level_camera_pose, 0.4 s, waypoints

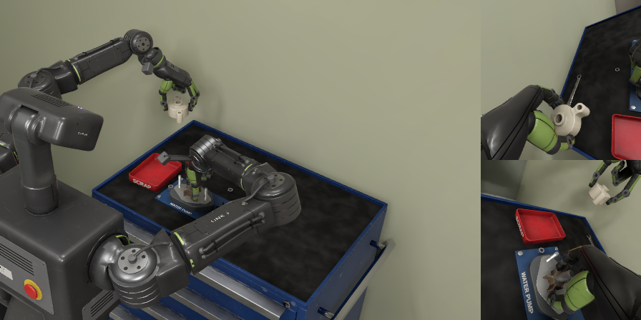R -62 1107 1365, 0 100 -1, -17 1 99, 46, tips 15 16 124, 24 78 126, 6 77 125, -10 40 66, -22 39 59. L -122 985 1589, 1 100 -1, -98 1 -18, 54, tips 15 -13 125, 24 -82 126, 6 -82 125, -10 -42 56, -22 -41 51. Base. Camera 2111, 3 59 81, 100 -6 0
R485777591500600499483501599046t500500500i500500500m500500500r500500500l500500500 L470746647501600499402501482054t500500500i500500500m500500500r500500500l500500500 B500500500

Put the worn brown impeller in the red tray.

R485777591499600499483501599034t500508500i500490500m500499500 L470746647501600499402501482040t501478496i499511499m500511498l501501501
